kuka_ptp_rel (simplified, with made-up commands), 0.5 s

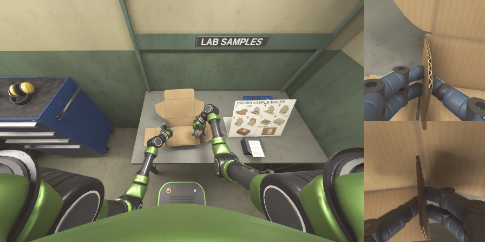R joints -4 17 75 44 -109 108, 472 -122 60, -41 -1 -91, 4 -100 0, 0, tips 0 -8 144, 12 6 146, -12 6 145. L joints -11 -11 95 48 -34 59, 565 120 58, 80 11 -59, 13 -99 -1, 0, tips 0 7 144, 12 -6 145, -12 -7 146. Torso joints 696. Base. Head 0 58. Camera 98 0 888, 53 0 -85, 0 -100 0

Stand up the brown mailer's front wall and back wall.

R: PTP_REL {A1 -0.01, A2 -1.98, A3 2.12, A4 -1.32, A5 4.91, A6 -5.10}
R: SET_index({index_x 0.0, index_y -1.0, index_z -0.7})
R: SET_middle({middle_x 0.0, middle_y 3.0, middle_z 3.2})
L: PTP_REL {A1 -9.30, A2 0.38, A3 -3.63, A4 -36.56, A5 14.28, A6 42.64}
L: SET_index({index_x 0.0, index_y -1.6, index_z 1.3})
